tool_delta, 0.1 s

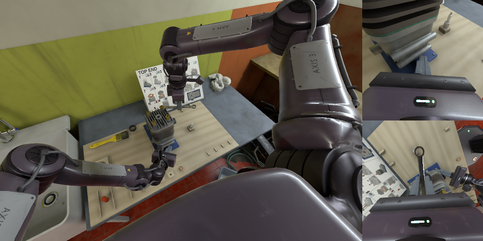R -8 458 441, 4 100 2, 2 2 -100, 13. L -63 683 337, 20 53 82, 97 -1 -23, 0. Base. Head -28 52. Camera 1501, 0 79 61, 100 0 0

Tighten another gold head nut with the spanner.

R495522500496500524487 L480499505500494501500 B500500500
